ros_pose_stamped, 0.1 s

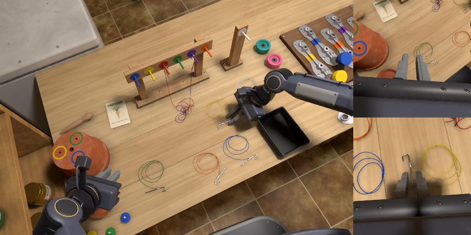R 582 -51 16, 1 58 -82, 100 -1 0, 15. L 479 362 205, 48 -32 -82, -56 -83 0, 15. Camera 276 213 879, 40 -9 -91, -33 -94 -6
right_pose: {position: {x: 0.5817, y: -0.0505, z: 0.0156}, orientation: {x: -0.678, y: -0.670, z: -0.215, w: 0.213}}
right_gripper: {position: 0.0145}
left_pose: {position: {x: 0.4789, y: 0.3625, z: 0.2054}, orientation: {x: 0.911, y: -0.282, z: 0.289, w: 0.088}}
left_gripper: {position: 0.0146}

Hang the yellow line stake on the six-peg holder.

right_pose: {position: {x: 0.5816, y: -0.0506, z: 0.0139}, orientation: {x: -0.678, y: -0.670, z: -0.215, w: 0.212}}
right_gripper: {position: 0.0000}
